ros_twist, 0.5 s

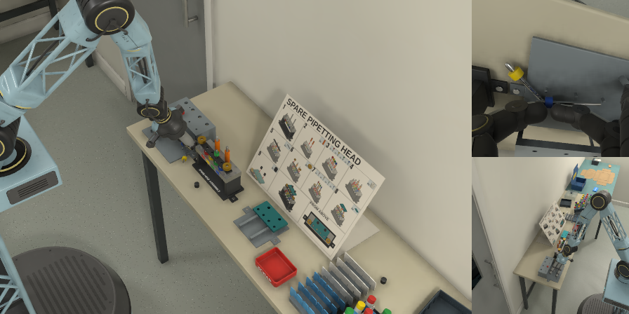R 611 -36 31, 40 9 -91, -20 98 0, 3, tips 0 -16 158, 30 106 172, 0 10 159, -30 102 174. Base. Camera -86 -1351 1509, 39 57 -72, 82 -57 0

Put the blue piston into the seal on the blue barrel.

twist: {linear: {x: -0.016, y: 0.002, z: 0.002}, angular: {x: 0.00, y: 0.00, z: 0.00}}
gripper: {position: 0.000}
thumb: {thumb_x: 0.000, thumb_y: 0.000, thumb_z: 0.000}
index: {index_x: 0.000, index_y: 0.000, index_z: 0.000}
middle: {middle_x: 0.000, middle_y: 0.000, middle_z: 0.000}
ring: {ring_x: 0.000, ring_y: 0.000, ring_z: 0.000}
cmd_vel: {linear: {x: 0.000, y: 0.000}, angular: {z: 0.000}}
